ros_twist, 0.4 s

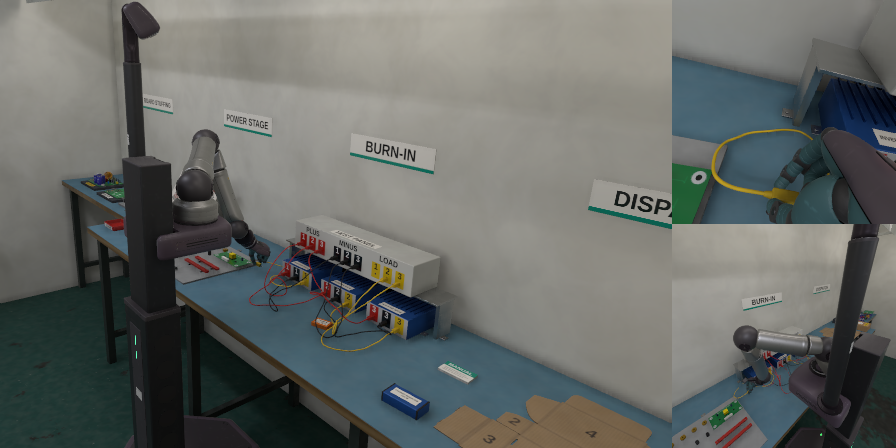R 462 236 53, 9 35 -93, 97 -23 1, 1, tips 16 36 124, 17 59 125, 7 44 64, -10 41 57, -21 40 52. Base. Camera -727 -1516 887, 65 70 -29, 74 -67 5

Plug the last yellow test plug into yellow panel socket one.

twist: {linear: {x: -0.130, y: -0.055, z: -0.051}, angular: {x: 0.02, y: 0.01, z: 0.69}}
gripper: {position: 0.000}
thumb: {thumb_x: 0.000, thumb_y: 0.000, thumb_z: 0.000}
index: {index_x: 0.000, index_y: 0.000, index_z: 0.000}
middle: {middle_x: 0.000, middle_y: 0.000, middle_z: 0.000}
ring: {ring_x: 0.000, ring_y: 0.000, ring_z: 0.000}
little: {little_x: -0.002, little_y: 0.004, little_z: -0.003}
cmd_vel: {linear: {x: 0.000, y: 0.000}, angular: {z: 0.000}}
